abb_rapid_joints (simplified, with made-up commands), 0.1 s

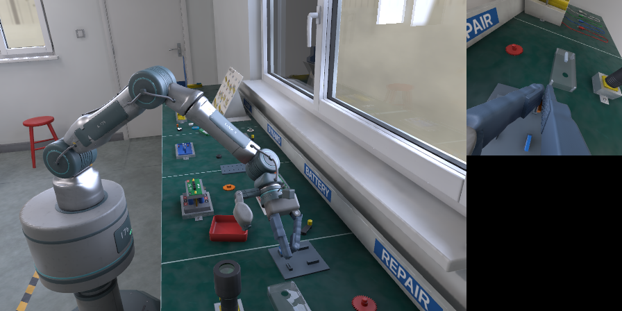R joints 12 50 81 -72 44 -67, 724 -321 61, 24 -73 -64, -95 -32 0, 3. Torso joints 64. Base. Camera 647 -1026 629, -7 92 -39, 100 5 -5
MoveAbsJ [12.4,50.1,81.2,-72.0,44.1,-67.3], v10, fine, tool0;
g_MoveTo 2.7;
Set_torso [63.7];
Set_base [0.0,0.0,0.0];

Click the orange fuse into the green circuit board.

MoveAbsJ [10.7,44.8,86.7,-71.1,45.6,-66.3], v300, fine, tool0;
g_MoveTo 0.0;
Set_base [0.1,-0.2,0.0];
